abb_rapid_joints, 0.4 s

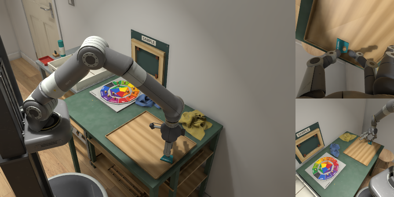R joints 28 39 4 93 -17 55 -91, 599 -244 66, 1 2 -100, 61 80 2, 23, tips 0 -25 176, 30 123 159, 0 22 178, -30 125 157. Torso joints 721. Camera 187 -997 1009, 29 75 -60, 94 -35 2
MoveAbsJ [28.3,39.4,4.4,93.4,-16.6,55.1,-90.8], vmax, fine, tool0;
g_MoveTo 23.5;
Set_thumb [0.0,-24.7,175.6];
Set_index [30.3,122.6,158.9];
Set_middle [0.0,22.1,177.9];
Set_ring [-30.3,125.0,156.5];
Set_torso [721.0];

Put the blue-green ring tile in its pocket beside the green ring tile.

MoveAbsJ [28.1,39.8,4.3,93.9,-16.4,53.7,-90.1], vmax, fine, tool0;
g_MoveTo 23.6;
Set_thumb [0.0,-25.1,175.8];
Set_index [30.3,125.0,156.9];
Set_middle [0.0,21.9,177.8];
Set_ring [-30.3,124.9,156.6];
